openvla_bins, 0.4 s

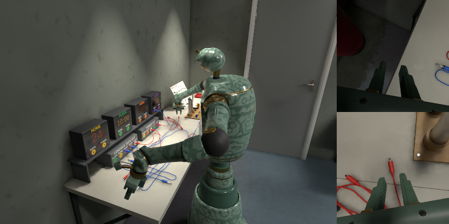R 107 11 1966, 7 69 72, 99 1 -11, 26. L -170 353 838, -36 84 40, 20 -35 92, 25. Base. Camera 753, -2 -94 -34

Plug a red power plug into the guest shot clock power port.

129 149 156 126 129 127 61 128 128 128 128 128 128 59 128 128 128
